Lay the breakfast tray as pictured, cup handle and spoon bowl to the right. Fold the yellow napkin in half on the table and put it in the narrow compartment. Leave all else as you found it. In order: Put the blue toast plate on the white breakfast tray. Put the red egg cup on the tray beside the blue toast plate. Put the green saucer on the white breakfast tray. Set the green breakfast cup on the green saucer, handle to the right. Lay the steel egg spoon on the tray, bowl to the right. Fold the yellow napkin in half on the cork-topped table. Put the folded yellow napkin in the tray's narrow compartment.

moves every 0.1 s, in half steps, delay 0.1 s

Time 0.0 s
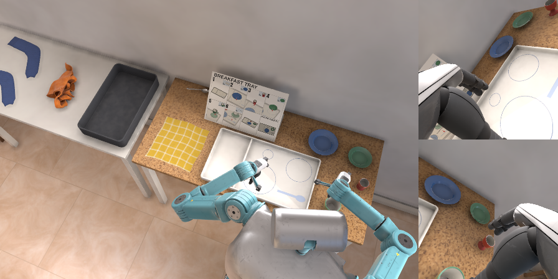C564 R625899386500600500566500575096t515488623i521606624m504606625e654847309 L540903404500600500434500425096t515512623i521394624m504394625e460869354

hold
R518500495502494502500t500506501i500494501m500494500 L501500516502508498500
R547502487504488504500t500511501i500489501m500488500 L503496542503518492500
R575504479507482508500t500511501i500488501m500488500 L505482550505526488500
R592506474509476509500t500512500i500488500m500488500 L505466542511530485500
R600506471509472509500t500512500i500489500m500488500e560484408 L504456532513530485500
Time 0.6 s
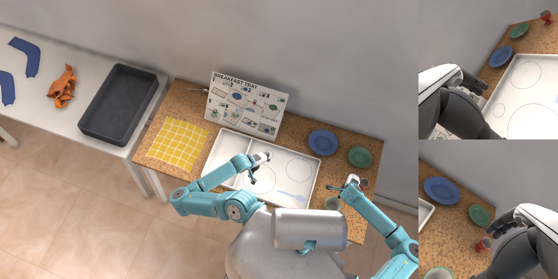C564 R640900382495600504556499583077t515501624i521592626m504593625e665846296 L541899413508600504422509438096t515512623i521394624m504394625e456863360

R600506469511472509500t500512500i500489500m500488500e550480412 L502454528513530485500
R600508469511474509500t500512500i500489500m500488500e540480415 L502456528513530483500
R600512467511474507500t500511500i500489500m500488500e529482424 L502460528511526483500
R598514463514474505500t500510500i500488500m500488500e521486432 L501472520507518489500
R595516457516476503500t500509500i500487500m500488500e518486437 L501488510
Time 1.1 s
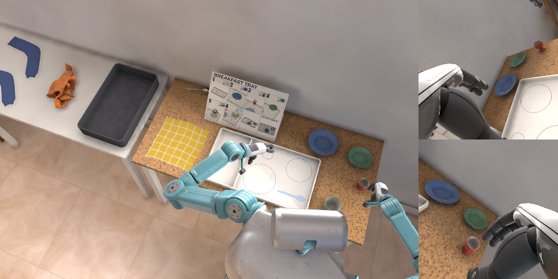C564 R664902375487599511535495593044t515517624i521576626m504576625e674842278 L542889420523597510412525460096t515512623i521394624m504394625e453856363

R587518456518480501500t500509500i500494500m500495500e512488445
R577518457520484499500t500508500i500495500m500495500
R569518455522486497500t501508498i500492498m500496499
R563522450524490492500t500501500i500498500m500497500
R560524446525494488500t500504499i500497499m500498499
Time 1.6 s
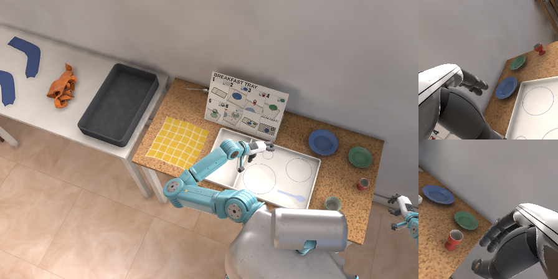C564 R685906363485595526520477595019t516529624i521562625m504565625e677840263 L542888421523597511411526461096t515512623i521394624m504394625e452855364

R552526442527498484500t499497501i500503501m500500501
R544528441529502482500t500500501
R536528441531506480500m500501500
R528526444529510480500
R523524450525510480500
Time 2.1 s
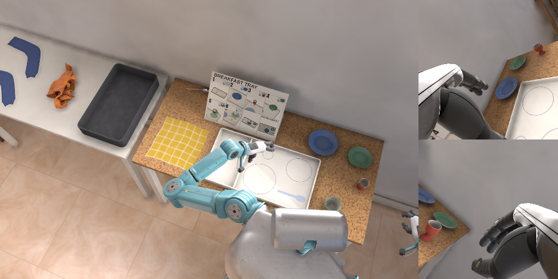C564 R699914347502585552516448584021t515529625i521565626m504565625e664862243 L542888420523597511411526461096t515512623i521394624m504394625e452855364

R519520459521510483500
R510514473513508489500 L500500500
R503508490506504496500
hold
hold
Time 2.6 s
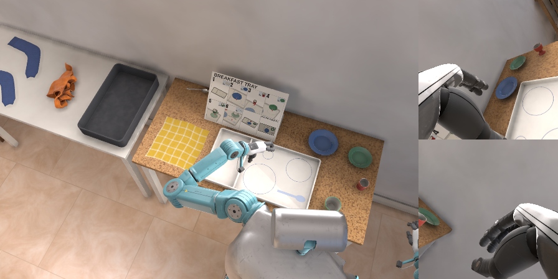C564 R703916341512579560516439577021t515529625i521565626m504565625e654871239 L542888420523597511411526461096t515512623i521394624m504394625e452855364

hold
hold
hold
R498498502
hold
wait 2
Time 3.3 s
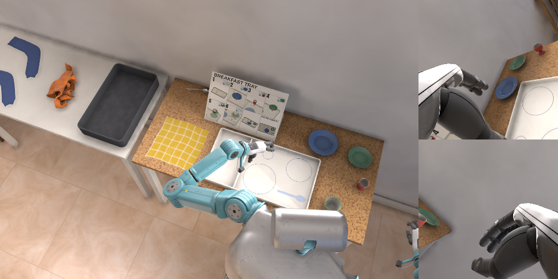C564 R702916341512579560516439577021t515529625i521565626m504565625e654871239 L542888420523597511411526461096t515512623i521394624m504394625e452855364

B502504504
B506514511
B510525520
B514536528
B517545535
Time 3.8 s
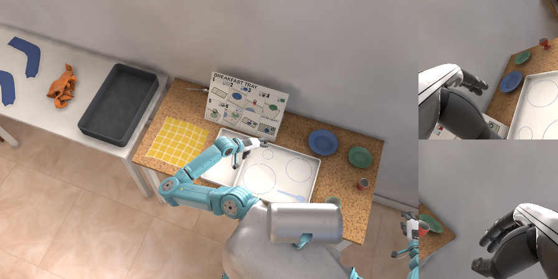C564 R695916359509579561511438578021t515529625i521565626m504565625e652871255 L530888429523597512414526456096t515512623i521394624m504394625e443855368

B520551540
B521555543
B522558545
B522558545
B521555544
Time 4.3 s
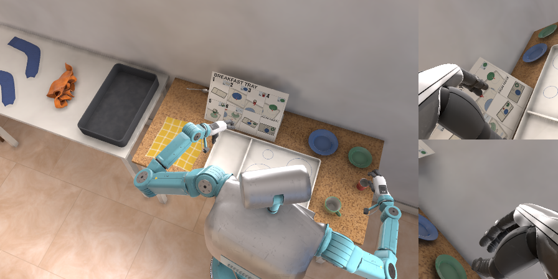C564 R668916406499579561500439579021t515529625i521565626m504565625e644871291 L495888450521597515421526444096t515512623i521394624m504394625e422855376

B519550540
B517543535
L503498497500500500500 B514535528
B510525520
B505514511
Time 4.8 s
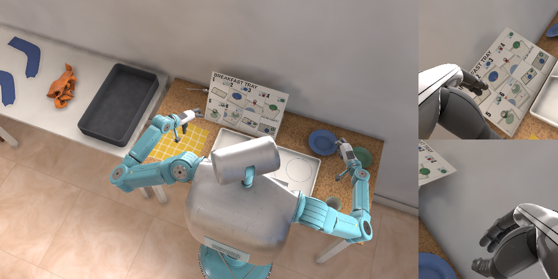C564 R637916445491579560488439578021t515529625i521565626m504565625e628871333 L459888465519597518430526433096t515512623i521394624m504394625e395855381

hold
hold
hold
hold
hold
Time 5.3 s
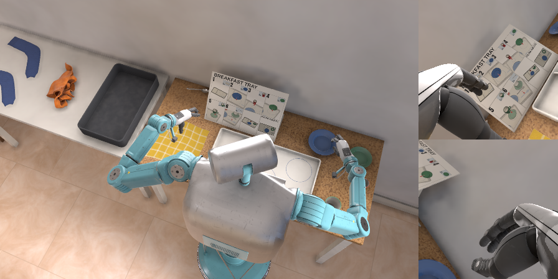C564 R636916446490579561488439578021t515529625i521565626m504565625e627871334 L459888464518597518431526433096t515512623i521394624m504394625e394855380

hold
hold
L500500500
hold
hold
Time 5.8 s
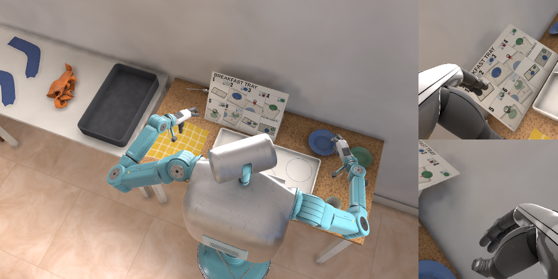C564 R636916446490579561488439578021t515529625i521565626m504565625e627871334 L458888464518597518431526433096t515512623i521394624m504394625e394855381

hold
R500506500e489518501 L500506500e502510499
R500520500e475544501 L500520500e504528499
R498538499e468566503 L500536500e507544498
R500550500e464574508 L502548501e509554498
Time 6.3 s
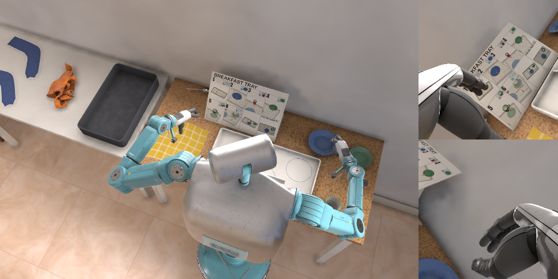C564 R636921446490579561488439578021t515529625i521565626m504565625e622880335 L458892464518597518431526433096t515512623i521394624m504394625e395860380

R500554500e464574510 L502552501e509554497
R500550500e472566510 L500550500e507550498
R500542500e482556505 L498542499e504546499
R500540500e486554504 L500540500e504546499
R500544500e484554506 L500544500e506548500
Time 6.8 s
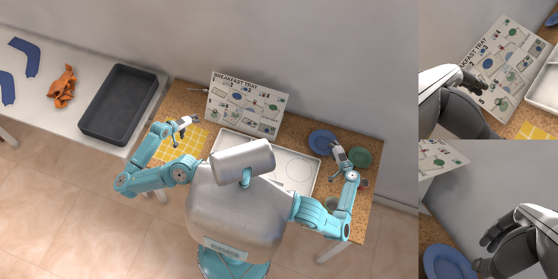C564 R636933446490579561488439578021t515529625i521565626m504565625e616894336 L458904464518597518431526433096t515512623i521394624m504394625e396871379

R500540500e486554506 L500540500e506546500
R500536500e486552506 L500536500e504546499
R500530500e489550503 L500530500e504544499
R500518500e491538503 L500518500e504532501
R499504502e491518503 Le502514501
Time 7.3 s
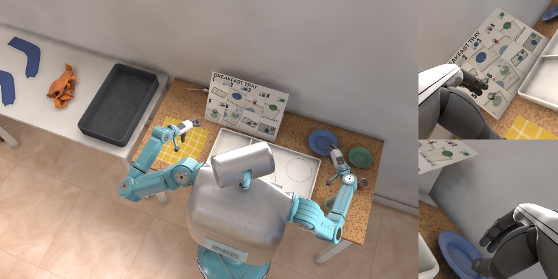C564 R636942446490579561488439578021t515529625i521565626m504565625e612909337 L458914464518597518431526433096t515512623i521394624m504394625e398884379

hold
hold
hold
hold
R513518491500502500500
R523534486
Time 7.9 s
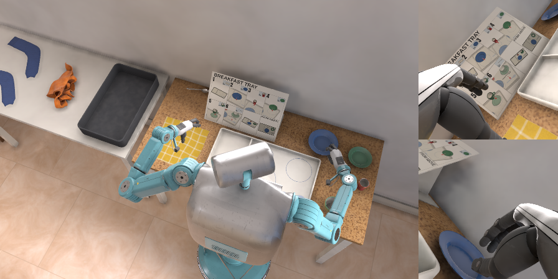C564 R636942446490579561488439578021t515529625i521565626m504565625e611911338 L458914464518597518431526433096t515512623i521394624m504394625e398885379

R517544499
R506542516
R497534524
R495522524
R497516524
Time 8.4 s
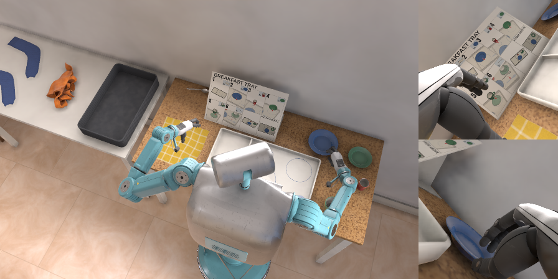C564 R639953448491579561489438578021t515529625i521565626m504565625e609912346 L458914465518597518431526433096t515512623i521394624m504394625e398885379

R496514526
R496512528
R496510526 L500500500
R497506516
Rt500500499
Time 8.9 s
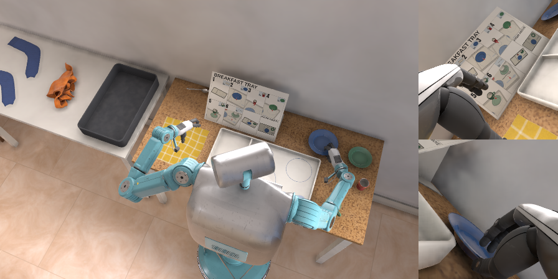C564 R638956455491579561489439578021t515529625i521565626m504565625e608911354 L458914464518597518431526433096t515512623i521394624m504394625e398885379

R500502500
hold
Ri500496500m500498500
Rt500499500i500494499m500496500
Ri500494499m500496500
Ri500494500m500496500
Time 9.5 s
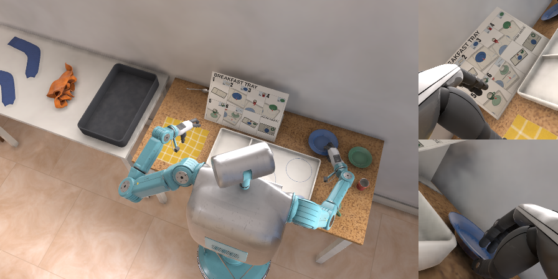C564 R638956455491579561489439578019t515529624i521562626m504564625e608911354 L458914464518597518431526433096t515512623i521394624m504394625e398885379

Rm500495500
Ri500496500
Ri500494499m500495500
Ri500495500m500495500
Ri500496500m500495500
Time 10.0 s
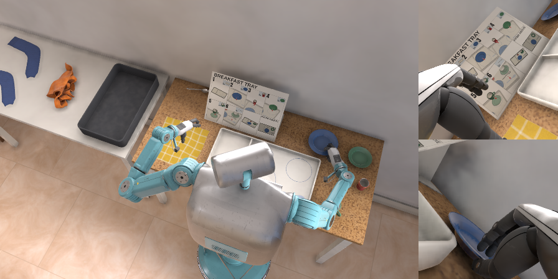C564 R638956455491579561489439578012t515528624i521554625m504557625e608911354 L458914464518597518431526433096t515512623i521394624m504394625e398885379

Rm500495500
Rt500509499i499495498m500499499
Rt502522494i499488494m500496497
Rt504534485i498480488m501492494
Rt504533484i498478487m501490494
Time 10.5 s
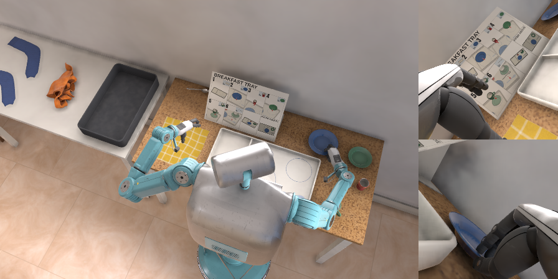C564 R638956455491579561489438578002t516534623i522550625m504552624e608911354 L458914464518597518431526433096t515512623i521394624m504394625e398885379

R500498500t504532485i496475487m501488494
R500484500i497475486
R500464500t503530486i497474486
R501442498t504531485
R501424498
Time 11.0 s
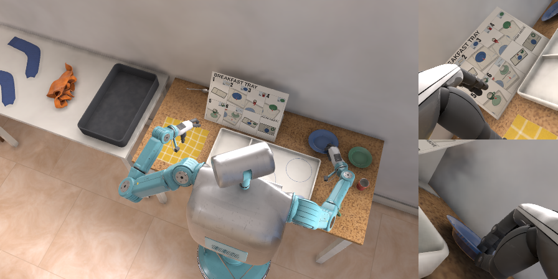C564 R638952455491579561489438578000t516535623i521549625m508550624e609911352 L458914464518597518431526433096t515512623i521394624m504394625e398885379

R498414499
R489416495
R463430478502492501500
R436448464502482501500t505528486i497476486m497487492
R421462456502478501500e506496445
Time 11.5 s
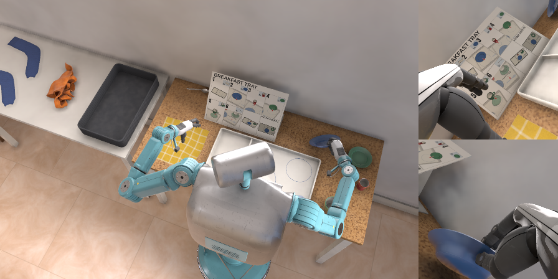C564 R634932453490579560487439578000t515537622i521549625m508551625e615909341 L458914465518597518431526433096t515512623i521394624m504394625e398885379

R416470452502478501500
R414476452501476502500t506528487m502489493
R412480451499476502500
R412486451500476500500
R411490448502476501500m498487492
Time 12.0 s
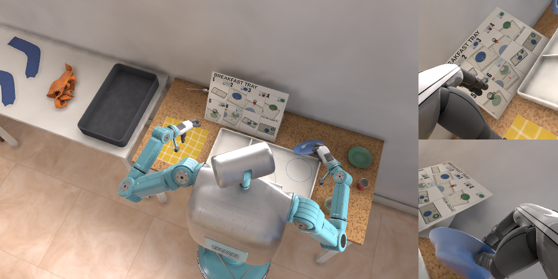C564 R609923439477579557470439573000t515537622i521549625m508551625e615907325 L458914464518597518431526433096t515512623i521394624m504394625e398886379

R411496449501476502500
R410500450499476502500
R412506451500476500500t506528487m501489493
R412512451502478501500
R412516451501478502500
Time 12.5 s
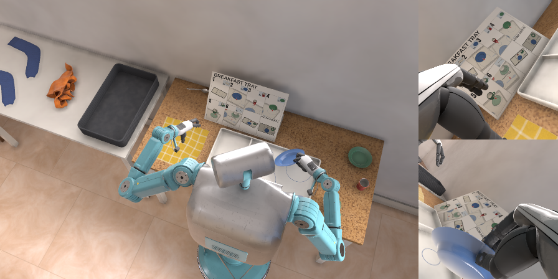C564 R584924425465579550455439565000t515537622i521549625m503550624e610907315 L458914464518597518431526433096t515512623i521394624m504394625e398886379

R414518452499478502500
R416520454500478500500
R423520458500480500500
R439518465500482500500
R455512474499486502500
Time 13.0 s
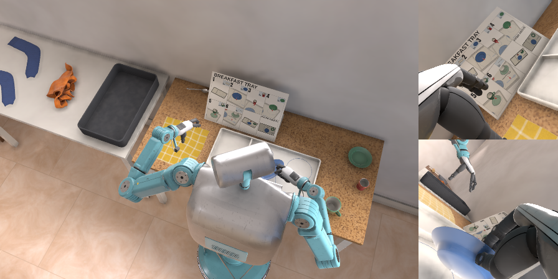C564 R563929414457579544444439556000t515537622i521549625m503550624e605907310 L458914464518597518431526433096t515512623i521394624m504394625e398886379

R477506487
R493500496
hold
hold
R500500500
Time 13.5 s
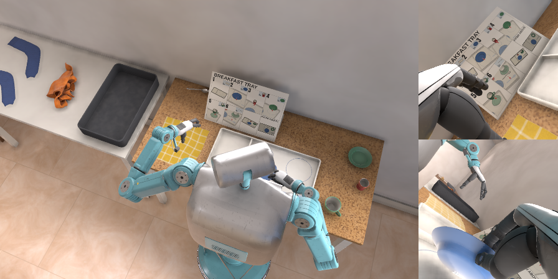C564 R557930410454579541441438553000t515537622i521549625m503550624e604908309 L458914464518597518431526433096t515512623i521394624m504394625e398886379

hold
hold
R502500499t505528487i497475485
hold
hold
hold
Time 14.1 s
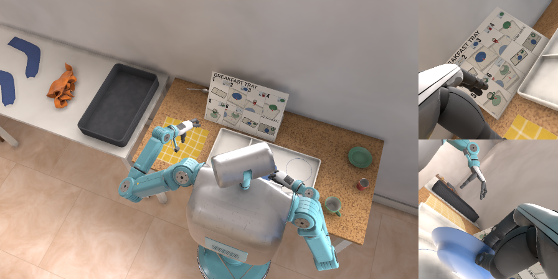C564 R558931410454579541441438553000t515537622i521549625m503550624e604907309 L458914464518597518431526433096t515512623i521394624m504394625e398886379

R498522499
R498544499
R498552499
R501552498
R501556498
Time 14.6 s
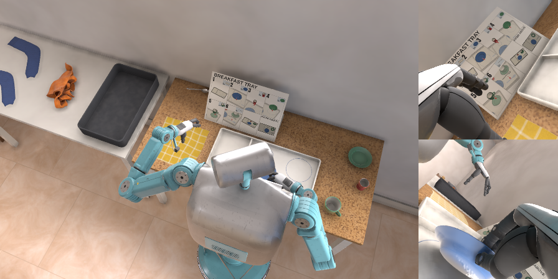C564 R557941410454579541442438553000t515536622i521548625m503549624e601909310 L458914464518597518431526433096t515512623i521394624m504394625e398886379

R501556498
R500546500
R500536500
R500530500t504531485m502492496
R500526500
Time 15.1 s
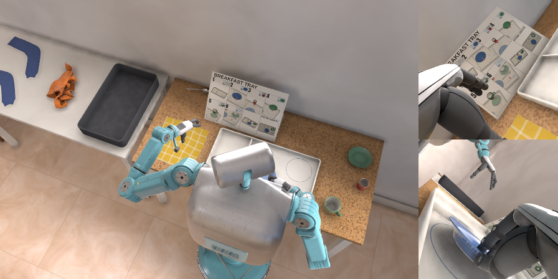C564 R557951409453578542442438552000t516534623i521548624m503548623e597911311 L458914464518597518431526433096t515512623i521394624m504394625e398886379

R499518502
hold
hold
R498504499
E498500
E484499
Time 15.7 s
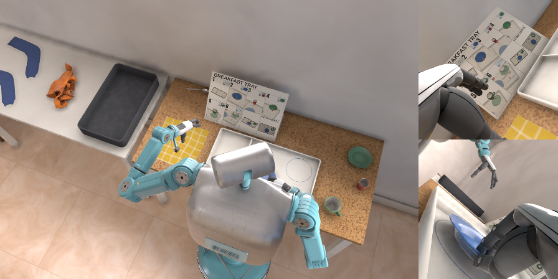C564 R557954409453577542442437552000t516534623i521548624m505548623e596912311 L458914464518597518431526433096t515512623i521394624m504394625e398886379

E458497
E425494
Rt503533485m500493497 E394491
E371490
E359489
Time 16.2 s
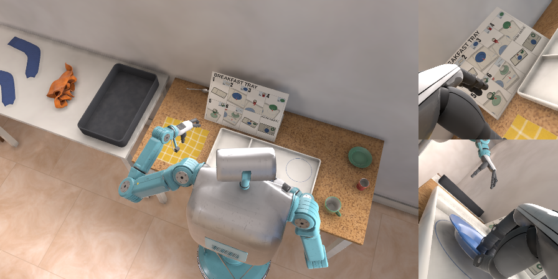C564 R557954409453577542442437552000t516534623i521548624m505549623e596912311 L458914464518597518431526433096t515512623i521394624m504394625e398886379

E359489
E370490
E393491
E425494
hold
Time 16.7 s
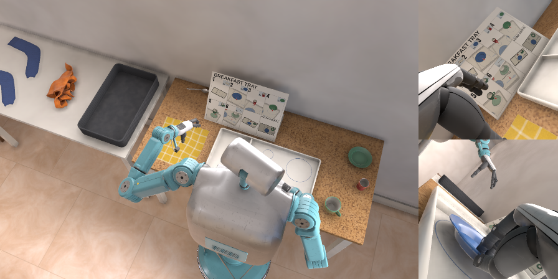C564 R557954409453577542442437552000t516534623i521548624m505549623e596912311 L458914464518597518431526433096t515512623i521394624m504394625e398886379

hold
hold
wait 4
Rt502521492i498485492m500496498
Rt500504499i500497499m500499500
Rt500499500i500501500m500501500
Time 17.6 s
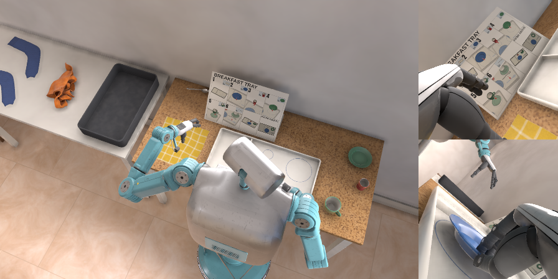C564 R557954409453577542442437552000t516534623i521548624m505549623e596912311 L458914464518597518431526433096t515512623i521394624m504394625e398886379

Rt500499500i500501500m500502500
Rt500500499i500502500m500502500
Rt500499500i500502500m500503500
Rt500494500i500512500m500511501
Rt499493500i500514500m500512501
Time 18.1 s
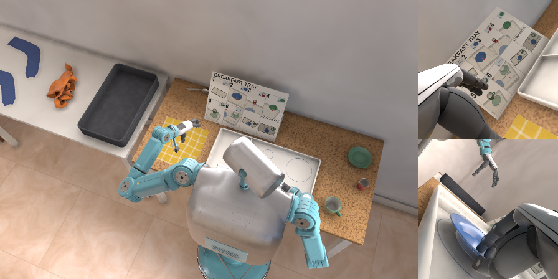C564 R557954409454579541442438553007t516530624i521551625m505552623e596912312 L458914464518597518431526433096t515512623i521394624m504394625e398886379

Rt499493501m499510502
hold
R505500497t499496501m499502501
R513496490
R520490483m500501500
